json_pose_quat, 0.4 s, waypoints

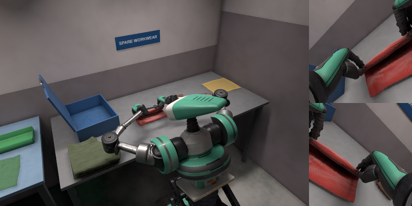R 659 -70 73, 36 4 -93, 93 10 36, 2, tips 16 33 124, 21 51 126, 3 50 127, -13 47 122, -28 49 109. L 654 113 72, 35 -3 -93, -93 9 -35, 0, tips 16 -35 124, 21 -51 126, 9 -50 127, -12 -47 121, -28 -49 110. Base. Camera -552 556 1003, 75 -36 -55, -46 -89 -4
{"right": {"position": [0.659, -0.070, 0.073], "rotation": [0.121, 0.656, 0.732, 0.136], "gripper": 0.002, "thumb": [0.016, 0.033, 0.124], "index": [0.021, 0.051, 0.126], "middle": [0.003, 0.050, 0.127], "ring": [-0.013, 0.047, 0.122], "little": [-0.028, 0.049, 0.109]}, "left": {"position": [0.654, 0.113, 0.072], "rotation": [0.123, -0.662, 0.727, -0.132], "gripper": 0.000, "thumb": [0.016, -0.035, 0.124], "index": [0.021, -0.051, 0.126], "middle": [0.009, -0.050, 0.127], "ring": [-0.012, -0.047, 0.121], "little": [-0.028, -0.049, 0.110]}, "base": [0.000, 0.000, 0.000]}

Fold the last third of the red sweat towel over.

{"right": {"position": [0.628, -0.069, 0.049], "rotation": [0.147, 0.651, 0.726, 0.170], "gripper": 0.000, "thumb": [0.019, 0.066, 0.110], "index": [0.018, 0.029, 0.115], "middle": [0.005, 0.039, 0.120], "little": [-0.027, 0.050, 0.109]}, "left": {"position": [0.623, 0.112, 0.049], "rotation": [0.154, -0.654, 0.721, -0.168], "thumb": [0.019, -0.068, 0.109], "index": [0.019, -0.033, 0.117], "middle": [0.005, -0.039, 0.121], "ring": [-0.012, -0.047, 0.122]}, "base": [0.000, 0.000, 0.001]}
